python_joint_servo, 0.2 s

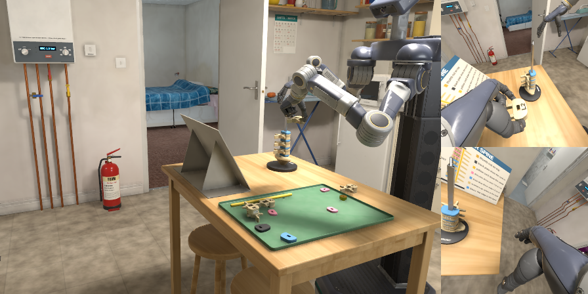R joints 101 60 -56 117 73 -95 0, 352 -422 1038, 0 0 -100, 100 0 0, 96, tips 15 -12 123, 21 106 124, 4 106 125, -13 107 122, -28 104 102. L joints 38 62 -60 94 92 -86 1, 433 49 1029, -39 -26 -88, -56 83 1, 27, tips 16 -17 124, 16 -74 126, 6 -45 63, -10 -43 56, -22 -41 51. Torso joints 582. Base. Camera 822 1497 1275, -5 -97 -25, -100 5 1
right.servo_j([1.760, 1.050, -0.971, 2.046, 1.269, -1.650, 0.006])
right.gripper.move(0.096)
right.move_thumb(0.015, -0.012, 0.123)
right.move_index(0.021, 0.106, 0.124)
right.move_middle(0.004, 0.106, 0.125)
right.move_ring(-0.013, 0.107, 0.122)
right.move_little(-0.028, 0.104, 0.102)
left.servo_j([0.670, 1.086, -1.041, 1.644, 1.609, -1.493, 0.017])
left.gripper.move(0.027)
left.move_thumb(0.016, -0.017, 0.124)
left.move_index(0.016, -0.074, 0.126)
left.move_middle(0.006, -0.045, 0.063)
left.move_ring(-0.010, -0.043, 0.056)
left.move_little(-0.022, -0.041, 0.051)
torso.move(0.582)
base.move(0.000, 0.000, 0.000)

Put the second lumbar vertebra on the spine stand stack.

right.servo_j([1.761, 1.049, -0.971, 2.046, 1.270, -1.650, 0.005])
left.servo_j([0.504, 1.177, -1.025, 1.574, 1.595, -1.428, 0.122])
left.gripper.move(0.012)
left.move_thumb(0.017, -0.034, 0.121)
left.move_index(0.017, -0.057, 0.122)
left.move_ring(-0.010, -0.044, 0.056)
left.move_little(-0.021, -0.041, 0.050)
